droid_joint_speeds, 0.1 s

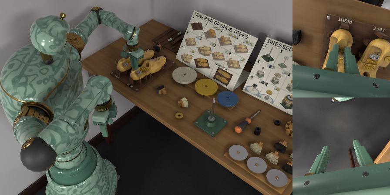R joints 143 49 -107 130 -89 104 -133, 338 -186 1120, -1 0 -100, 7 100 0, 53. L joints 62 86 -52 132 126 -113 135, 345 362 969, 0 -1 -100, -80 61 -1, 14. Torso joints 299. Base. Camera 624 -868 1982, -13 70 -71, 99 13 -6

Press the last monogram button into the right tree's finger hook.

[0.00, -0.01, 0.00, 0.00, 0.00, 0.00, 0.00, 0.52, -0.05, -0.02, -0.03, -0.02, -0.10, 0.08, -0.05, 0.94, 0.000, 0.000, 0.000, 0.00]
